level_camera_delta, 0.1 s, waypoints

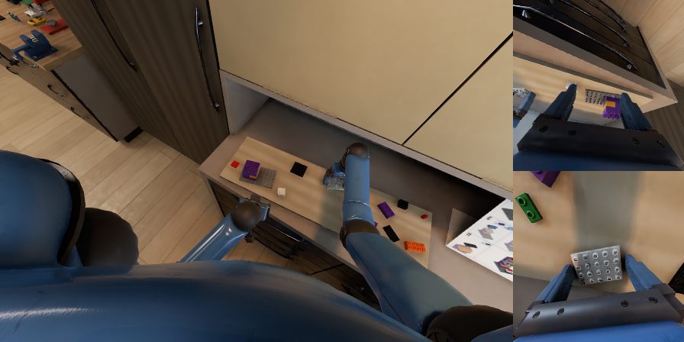R 362 814 426, 0 100 0, -100 0 7, 93. L 2 729 284, 14 86 48, -96 0 28, 77. Base. Camera 1596, 0 86 51, 100 0 0

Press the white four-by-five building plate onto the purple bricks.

R500500500500499500474 L500500500 B500501500
